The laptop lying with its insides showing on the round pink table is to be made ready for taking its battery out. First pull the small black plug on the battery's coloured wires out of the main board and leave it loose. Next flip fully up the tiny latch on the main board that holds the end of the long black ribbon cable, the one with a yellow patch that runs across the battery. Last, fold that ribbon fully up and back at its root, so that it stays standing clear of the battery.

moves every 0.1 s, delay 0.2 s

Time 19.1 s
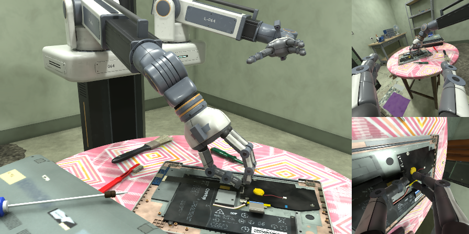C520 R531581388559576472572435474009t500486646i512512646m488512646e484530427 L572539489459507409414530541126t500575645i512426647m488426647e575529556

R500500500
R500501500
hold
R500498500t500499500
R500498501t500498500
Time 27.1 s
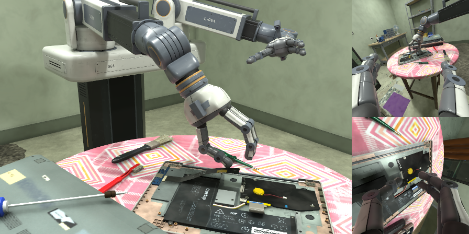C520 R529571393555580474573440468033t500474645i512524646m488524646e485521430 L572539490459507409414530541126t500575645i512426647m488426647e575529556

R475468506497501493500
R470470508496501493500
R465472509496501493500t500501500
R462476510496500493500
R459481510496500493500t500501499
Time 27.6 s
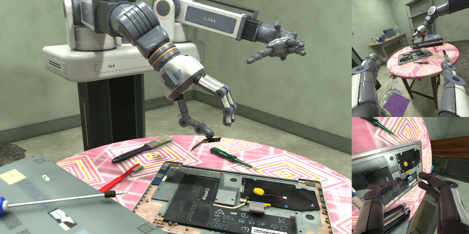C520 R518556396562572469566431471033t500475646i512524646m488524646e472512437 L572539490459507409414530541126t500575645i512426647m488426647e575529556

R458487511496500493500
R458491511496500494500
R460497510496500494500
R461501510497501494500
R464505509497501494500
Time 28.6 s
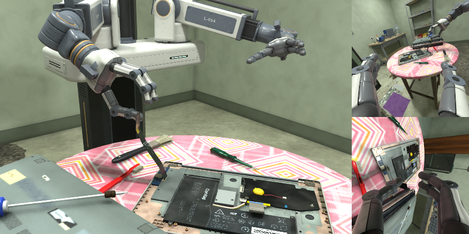C520 R482552406575555462550416478033t500475645i512524646m488524646e436516454 L571539490459507409414530541126t500575645i512426647m488426647e575529556

R493504502t500500501
hold
hold
hold
hold
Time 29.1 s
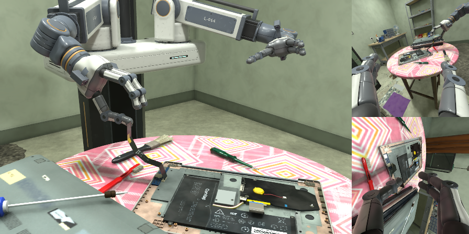C520 R478554407575554461550416479033t500475646i512524646m488524646e431518456 L571539489459507409414530541126t500575645i512426647m488426647e575529556

hold
hold
hold
hold
hold
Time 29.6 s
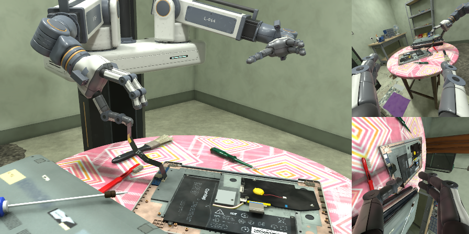C520 R478554407575554461550416479033t500475646i512524646m488524646e432518456 L571539489459507409414530541126t500575645i512426647m488426647e575529556

hold
hold
hold
hold
hold
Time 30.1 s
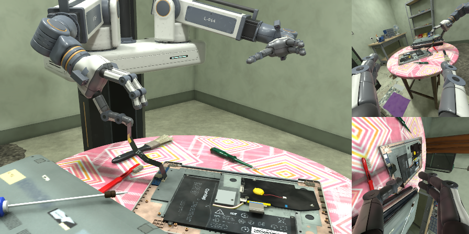C520 R478554407575554461550416479033t500475646i512524646m488524646e432518456 L571539489459507409414530541126t500575645i512426647m488426647e575529556

R502497498501500501500
R506495495502500503500
R512492492502500505500
R517490491503500507500
R522489490504500509500
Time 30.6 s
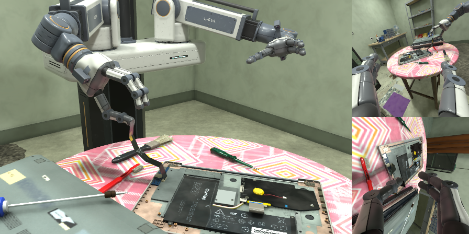C520 R480553406573557463552418477033t500475646i512524646m488524646e433517454 L571539489459507409414530541126t500575645i512426647m488426647e575529556

R525490490505500510500
R525492491504500510500
R524494493504500509500
R523496494504500508500
R521498495504500508500
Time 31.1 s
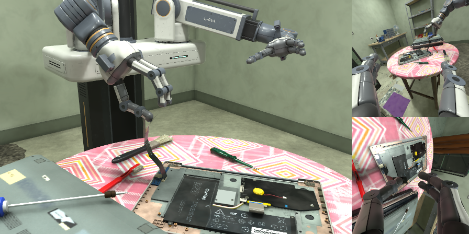C520 R491550401563571467565429472033t500475646i512524646m488524646e446508446 L571539489459507409414530541126t500575645i512426647m488426647e575529556

R518499496503499507500
R515500496502500506500
R513501497502500505500
R512501498502500504500
R508500498
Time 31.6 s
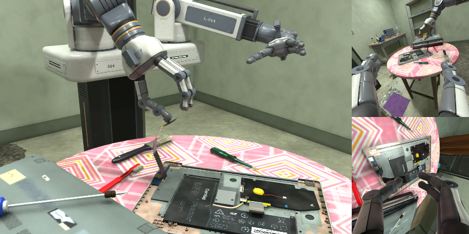C520 R500550398553580472573440468033t500475646i512524646m488524646e459503440 L571539489459507409414530541126t500575645i512426647m488426647e575529556

R503499499501500501500
hold
hold
hold
R503495497501504499500t500492500i500508500m500508500
R507491493502509499500t500483500i500517500m500517500
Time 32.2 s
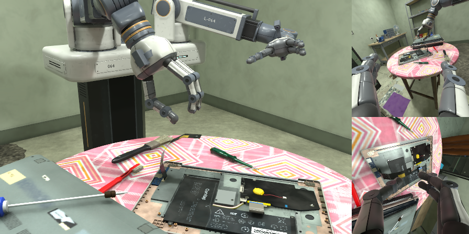C520 R503550398551582474575443466033t500475646i512524646m488524646e464502437 L572539489459507409414530541126t500575645i512426647m488426647e575529556

R514486486504514498500t500476500i500524500m500524500
R519483481504517497500t500480500i500520500m500520500
R524484476504519497500
R525487474504519497500
R527492473504519497500
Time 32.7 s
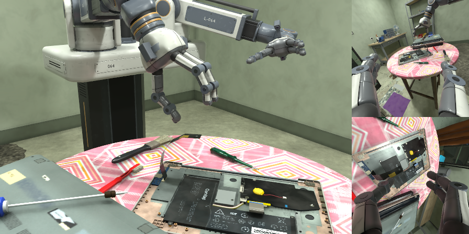C520 R508546392548582469566443451076t500453646i512545647m488545647e469498434 L571539489459507409414530541126t500575645i512426647m488426647e575529556

R526497473504519497500
R526505474504519497500
R525512475504519497500
R522521479504518497500
R517527483504518497500
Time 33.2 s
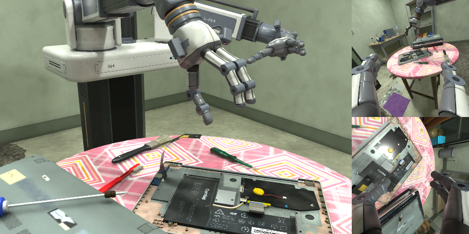C520 R521544378540583461543445428085t500448646i512550647m488550647e485496424 L572539489459507409414530541126t500575645i512426647m488426647e575529556

R512533489504519497500
R508535494504519497500
R505535499504519497500
R501532501504519498500
R500527503504518498500
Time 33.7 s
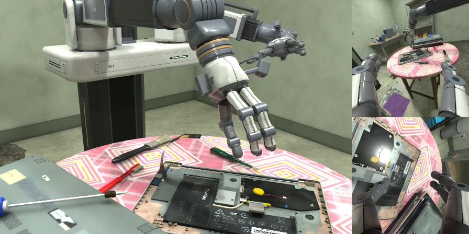C520 R529559370530584456514450415085t500448646i512550647m488550647e498507418 L572539489459507409414530541126t500575645i512426647m488426647e575529556

R500521503504515498500
R499515503503510498500
R498509502501506499500
R498504502
hold
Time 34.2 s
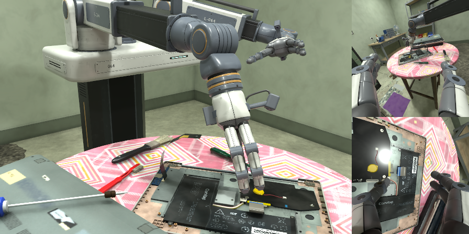C520 R529572370521587454488456411085t500448646i512550647m488550647e503518419 L572539489459507409414530541126t500575645i512426647m488426647e575529556

hold
hold
R499499499
R498500498
R497501496
R497501495
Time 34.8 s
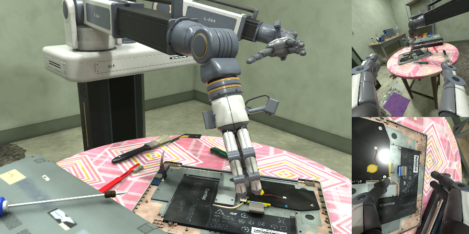C520 R529574370520587454486456411085t500448646i512550647m488550647e503519420 L572539489459507409414530541126t500575645i512426647m488426647e575529556

R496500495
R496500496
R496501496
R497501495
R497501495
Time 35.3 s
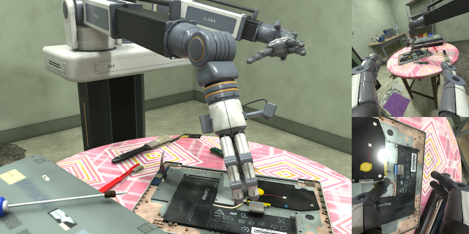C520 R527575368520587454486456411085t500448646i512550647m488550647e502520417 L572539489459507409414530541126t500575645i512426647m488426647e575529556

R497500496
R497501496
R498502498
R499504500
R500503501
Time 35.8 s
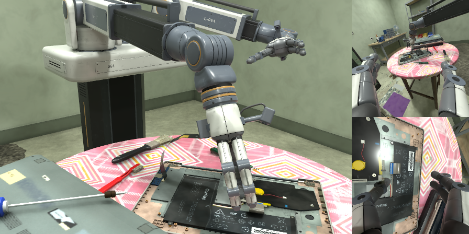C520 R526576365520587454486456411085t500448646i512550647m488550647e501521415 L572539489459507409414530541126t500575645i512426647m488426647e575529556

R500502501
hold
R499500500
R499500500
R499501500
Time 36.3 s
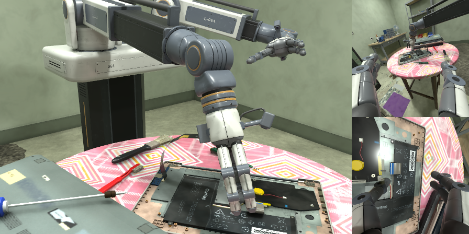C520 R526578365520587454486456411085t500448646i512550647m488550647e501523415 L572539489459507409414530541126t500575645i512426647m488426647e575529556

hold
R499500501
R499500501
R500501501
hold
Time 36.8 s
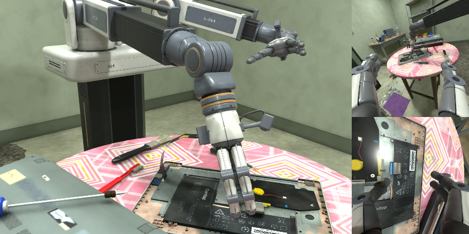C520 R526579365520587454486456411085t500448646i512550647m488550647e501523415 L572539489459507409414530541126t500575645i512426647m488426647e575529556

R499498500
R499498500t500499499
hold
hold
hold
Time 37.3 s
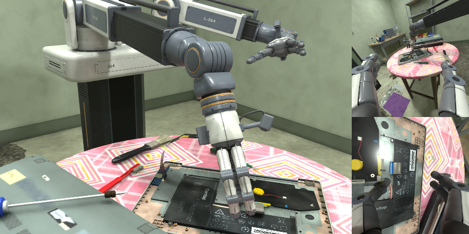C520 R526579365520587454486456411085t500448645i512550647m488550647e501523415 L572539489459507409414530541126t500575645i512426647m488426647e575529556

hold
R500499500t500500501
R500500500
R500500498
R499500497
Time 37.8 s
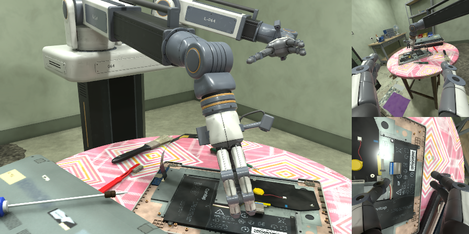C520 R526579365520587454486456411086t500448645i512550647m488550647e501523415 L572539489459507409414530541126t500575645i512426647m488426647e575529556

R499500496
R499501495t500502500
R499501495
R499501495t500504500
R499501494499501500500t500506500
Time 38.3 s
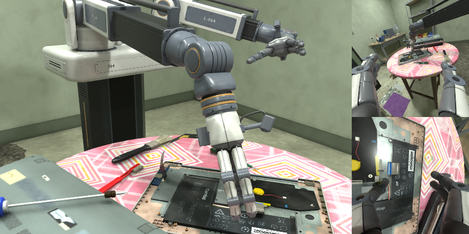C520 R526579364520587455486457411089t500445645i512550647m488550647e501523413 L571539490459507409414530541126t500575645i512426647m488426647e575529556

R499501494
Rt500508501
Rt500510501
Rt500512501
hold
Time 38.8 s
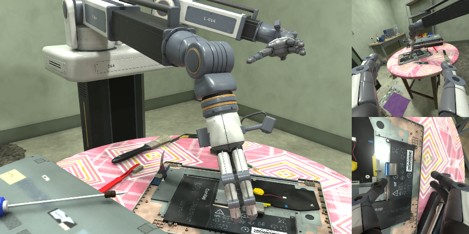C520 R526579363520587455486457411091t500442645i512550647m488550647e501523411 L571539490459507409414530541126t500575645i512426647m488426647e575529556

Rt500499500
hold
Rt500496500
R499497503t500496500
R499495506
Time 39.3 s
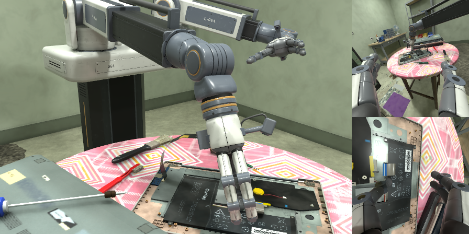C520 R526579362519587454486456411083t500451645i512550647m488550647e501524411 L572539489459507409414530541126t500575645i512426647m488426647e575529556

R500495509
R500497510
R500500508
R500501505
R500501502
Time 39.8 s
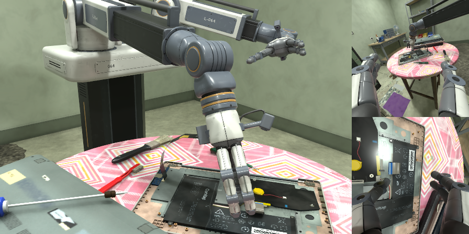C520 R526578365519587454486456411086t500448645i512550647m488550647e501523414 L572539489459507409414530541126t500575645i512426647m488426647e575529556

hold
Rt500501500
hold
hold
hold
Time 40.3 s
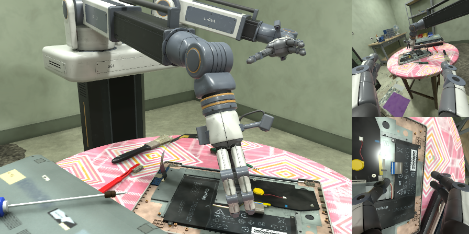C520 R526579366519587454486456411085t500448645i512550647m488550647e501523415 L572539489459507409414530541126t500575645i512426647m488426647e575529556

R500500500
R500501499
hold
hold
hold
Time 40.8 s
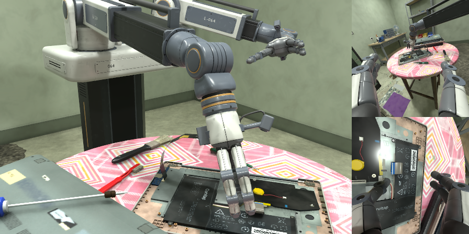C520 R526579366520587454486456411085t500448645i512550647m488550647e501524415 L571539490459507409414530541126t500575645i512426647m488426647e575529556

R500500499
R500500498
R499500497
R499500497
R499500496
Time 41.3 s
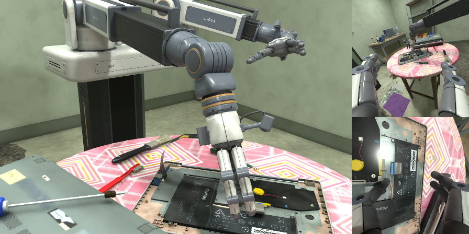C520 R526579365520587455486457411086t500447645i512550647m488550647e501524414 L571539490459507409414530541126t500575645i512426647m488426647e575529556

R499500496
R499500495t500503501
R499501495t500505501
R499501495
R499500495t500508501
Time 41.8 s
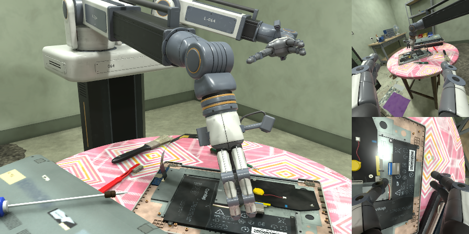C520 R526579364520587455486457411090t500444645i512550647m488550647e501523413 L572539490459507409414530541126t500575645i512426647m488426647e575529556

R499500494t500509501
Rt500510501
Rt500511501
Rt500513501
Rt500514501
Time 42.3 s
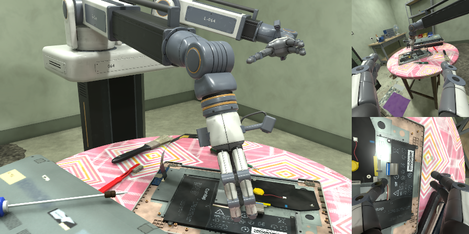C520 R526579363520587456486458411091t500442645i512550647m488550647e501523412 L572539490459507409414530541126t500575645i512426647m488426647e575529556

Rt500515501
Rt500516500
Rt500516500
Rt500516500
R498500496t500516500
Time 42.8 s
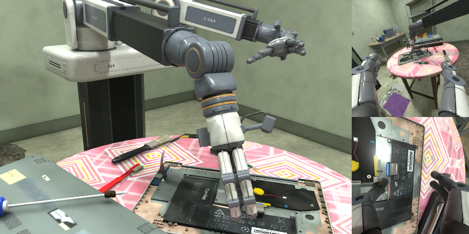C520 R526579363520587456486458410089t500444645i512550647m488550647e501523412 L572539490459507409414530541126t500575645i512426647m488426647e575529556

Rt500499500
R500497501500500500500t500489500i500503500m500503500
R500491501500500500500t500479500i500512500m500512500
R499484501t500468498i500520500m500520500
R499473502499500500500t500475499i500520500m500520500
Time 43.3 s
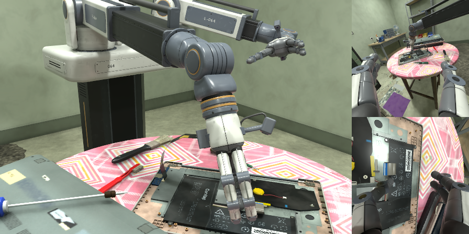C520 R526579362519587455486457411083t500452646i512552647m488552647e501523411 L572539489459507409414530541126t500575645i512426647m488426647e575529556

R499465502t500486500
R499461503
R499460503
R499460505t500501500
R498461505
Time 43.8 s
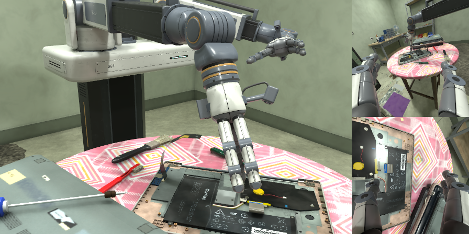C520 R526564363519587454486456411126t500424646i512574647m488574647e501512412 L572539489459507409414530541126t500575645i512426647m488426647e575529556

R498461506
R498462507
R498465508
R498469507
R499477506
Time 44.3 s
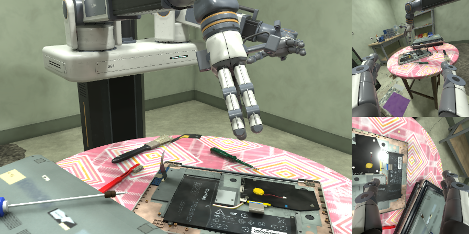C520 R525545366519587454486456411126t500425645i512574647m488574647e500496415 L572539489459507409414530541126t500575645i512426647m488426647e575529556

R499484504
R499491502
R499496501
hold
hold
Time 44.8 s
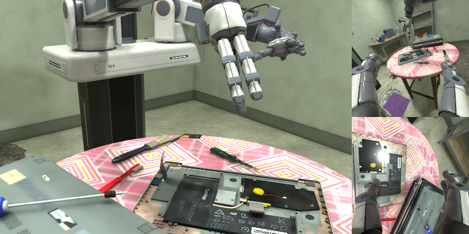C520 R525537368519587454486456411126t500425645i512574647m488574647e500487417 L572539489459507409414530541126t500575645i512426647m488426647e575529556

hold
hold
hold
hold
hold
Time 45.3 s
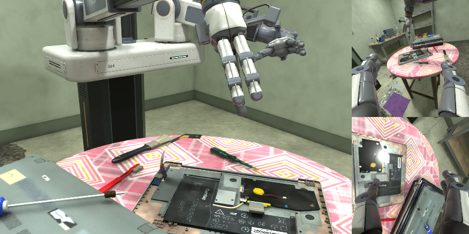C520 R525537368519587454486456411126t500425645i512574647m488574647e500487417 L572539489459507409414530541126t500575645i512426647m488426647e575529556

hold
hold
hold
hold
hold
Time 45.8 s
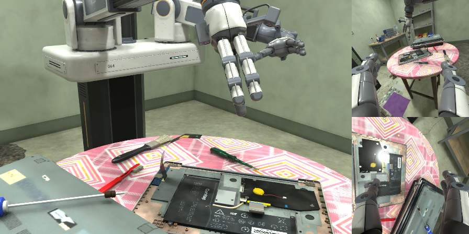C520 R525537368519587454486456411126t500425645i512574647m488574647e500487417 L572539489459507409414530541126t500575645i512426647m488426647e575529556

done
